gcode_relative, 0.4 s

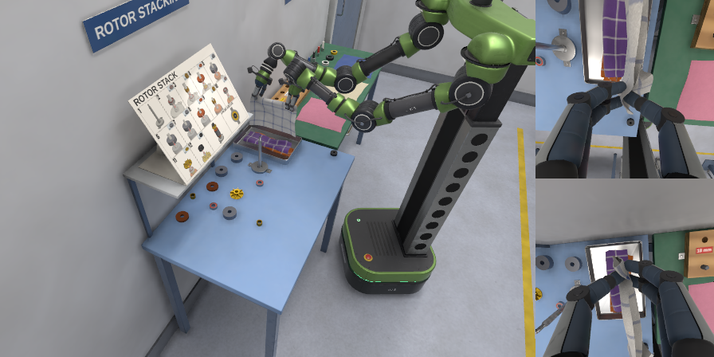R 781 -265 233, 25 -11 -96, -46 -89 -2, 0, tips 0 -5 142, 12 7 144, -12 6 144. L 616 -178 233, 12 -4 -99, -46 -89 -2, 0, tips 0 6 141, 12 -6 144, -12 -7 144. Base. Camera 776 1235 1153, -3 -71 -70, -100 2 2

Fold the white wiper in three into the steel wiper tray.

T1 G91 G1 X1.1 Y-1.0 Z-5.3
T2 G91 G1 X2.9 Y-2.5 Z-5.1
